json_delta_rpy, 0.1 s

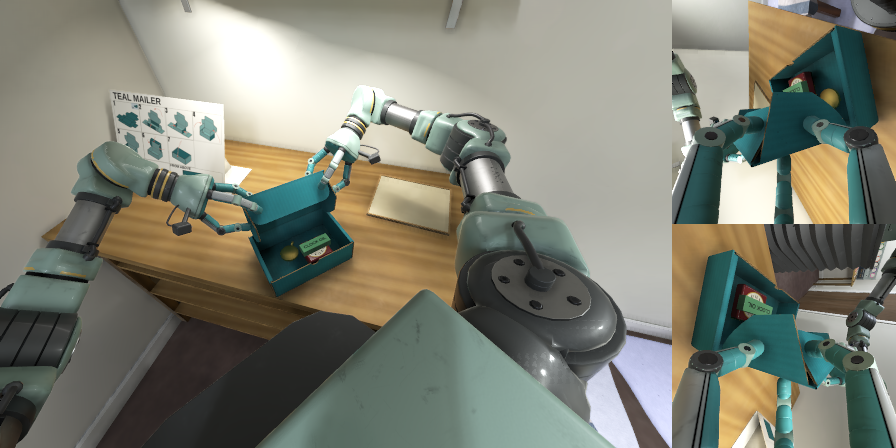R 482 -321 182, -21 80 -57, 34 60 72, 52, tips 0 -34 147, 29 18 147, -29 16 147. L 507 -140 181, -43 -71 -57, -15 67 -72, 51, tips 0 34 147, 29 -18 147, -28 -16 146. Base. Head -40 48. Camera 96 -44 570, 51 -43 -75, -64 -77 1

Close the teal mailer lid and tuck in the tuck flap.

{"right": {"position": {"x": -5.8, "y": 2.7, "z": -2.3}, "rotation": {"roll": -1.3, "pitch": -2.4, "yaw": 0.5}, "grip": 0.34, "index": {"index_x": -0.5, "index_y": -1.1, "index_z": -0.2}}, "left": {"position": {"x": -5.2, "y": 0.3, "z": -1.5}, "rotation": {"roll": 1.0, "pitch": -3.0, "yaw": -0.5}, "grip": 0.33}}
